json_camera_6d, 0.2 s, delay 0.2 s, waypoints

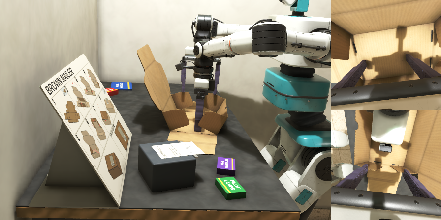R 133 -79 1373, -4 95 30, -99 -8 10, 114. L 121 42 1261, -5 95 30, 13 -30 95, 127. Camera 1282, 4 -95 -30
{"right": {"position": [0.133, -0.079, 1.373], "rotation": [-0.119, 0.289, -0.950, -0.992, -0.078, 0.101], "gripper": 0.114}, "left": {"position": [0.121, 0.042, 1.261], "rotation": [-0.990, -0.089, 0.109, 0.131, -0.295, 0.946], "gripper": 0.127}}

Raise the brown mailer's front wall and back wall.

{"right": {"position": [0.127, -0.061, 1.380], "rotation": [-0.124, 0.295, -0.947, -0.991, -0.091, 0.102], "gripper": 0.090}, "left": {"position": [0.121, 0.056, 1.264], "rotation": [-0.991, -0.080, 0.104, 0.124, -0.296, 0.947], "gripper": 0.128}}
